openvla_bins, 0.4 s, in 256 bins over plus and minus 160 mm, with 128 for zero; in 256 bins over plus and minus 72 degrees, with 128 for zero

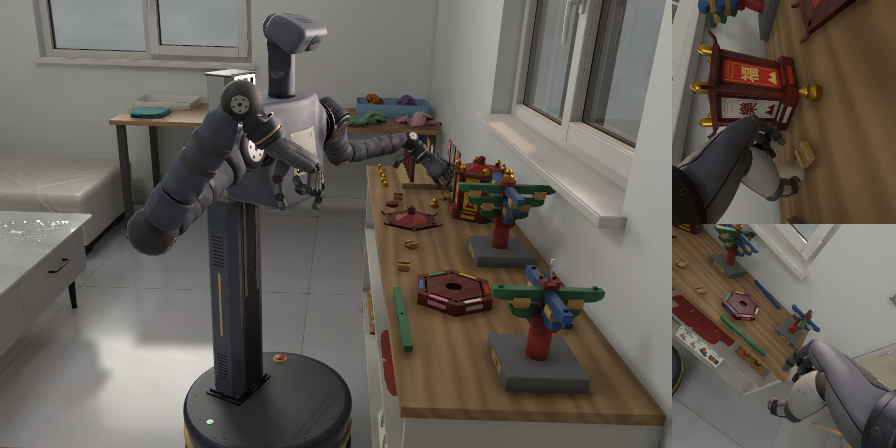R -69 -39 1134, -3 94 34, 99 -2 13, 29, tips 15 16 125, 15 77 126, 7 43 74, -10 40 66, -22 39 59. L 412 -142 2254, 51 66 55, -47 -32 82, 35, tips 15 -13 124, 15 -81 125, 6 -44 74, -10 -40 66, -21 -39 60. Base. Camera 694, 3 -94 -35

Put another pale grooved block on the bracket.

128 128 128 128 128 128 77 128 128 128 128 128 128 128 128 128 128 128 128 128 128 128 131 151 134 128 128 128 64 128 122 128 129 134 128 128 128 128 128 128 128 128 128 128 128 128 128
